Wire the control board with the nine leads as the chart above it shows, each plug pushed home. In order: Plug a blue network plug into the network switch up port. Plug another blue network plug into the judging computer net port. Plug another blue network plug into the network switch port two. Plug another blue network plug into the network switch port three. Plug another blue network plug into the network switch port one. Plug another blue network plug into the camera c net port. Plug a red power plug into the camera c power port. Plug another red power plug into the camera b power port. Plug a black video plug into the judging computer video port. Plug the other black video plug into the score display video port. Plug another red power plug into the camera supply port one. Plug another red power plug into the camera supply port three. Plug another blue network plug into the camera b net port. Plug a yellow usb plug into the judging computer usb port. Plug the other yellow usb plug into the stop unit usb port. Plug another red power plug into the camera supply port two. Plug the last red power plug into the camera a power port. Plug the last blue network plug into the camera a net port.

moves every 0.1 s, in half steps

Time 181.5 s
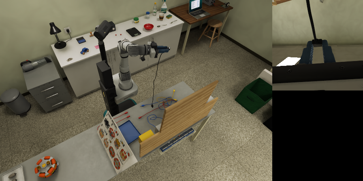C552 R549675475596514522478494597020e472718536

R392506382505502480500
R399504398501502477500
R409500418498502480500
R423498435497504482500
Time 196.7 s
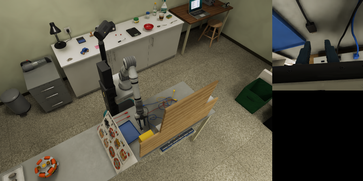C552 R514855425518582445595500531030e486730505

hold
hold
R494506493498494501500
R488512489496488501500
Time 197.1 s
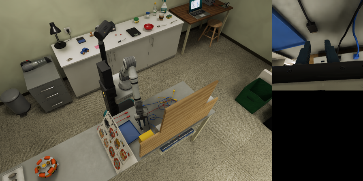C552 R513856424519582445594501534030e485730505

R486518489498484501500
R490522495498480501500
R492526500502478499500
R495530506504480499500
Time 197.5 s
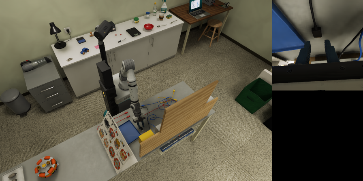C552 R511861423526582448589501546030e483733500

R497534505504486499500
R501536502
R501522498
R500508500
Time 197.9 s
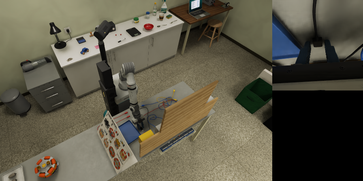C552 R511866424529582451586500550030e483736494

hold
hold
R501504498498498499504
R501506498
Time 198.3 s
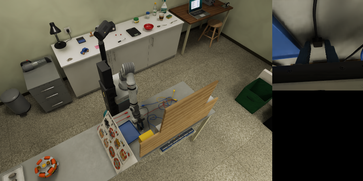C552 R511867424530581450586500551030e483736494

R500508500
hold
R501504502
hold
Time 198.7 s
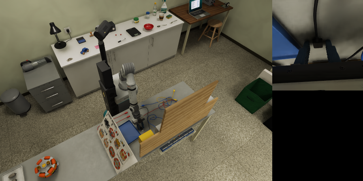C552 R511867424530581450586500551034e483737493

hold
R501504502500500500466
hold
hold
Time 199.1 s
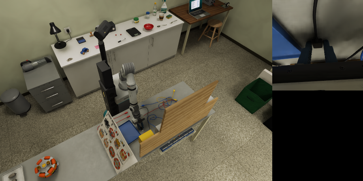C552 R511867424530581449586500551025e483737493

hold
hold
hold
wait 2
R502472493
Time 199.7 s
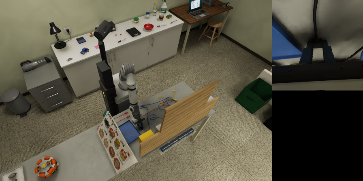C552 R511867424530581449586500551020e483737493

R505438482497502503500
R518406463492506507500
R535396450489508512500
R556396450491508511500
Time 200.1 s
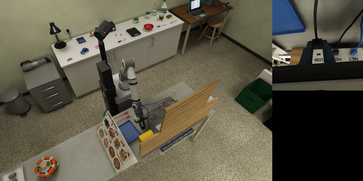C552 R516849416523580444588508547020e484731503

R569400459
R580402474
R588404489502500499500
R592414508507494494500
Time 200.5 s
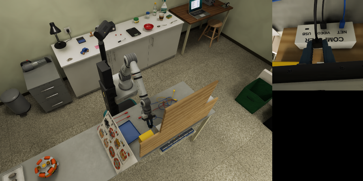C552 R533829412521580443588509546020e487727511

R592428521509490489500
R576446524509488489500
R558460519506490492500
R533476511503494495500
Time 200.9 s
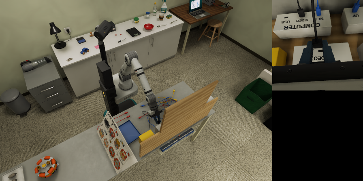C552 R547818416530581450585501553020e489726516

hold
hold
hold
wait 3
R504504493499500498500
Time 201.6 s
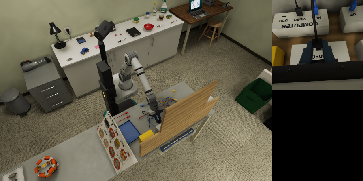C552 R548818416531581450585500553020e489725516

R509506487497502497500
R511508482
R510504485
R509502487
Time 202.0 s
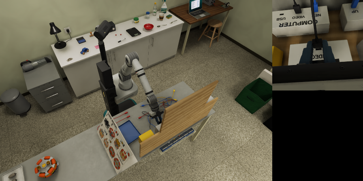C552 R549819413532580449585500552020e490727513

R507502490
R506500492
R506498492
R504498493
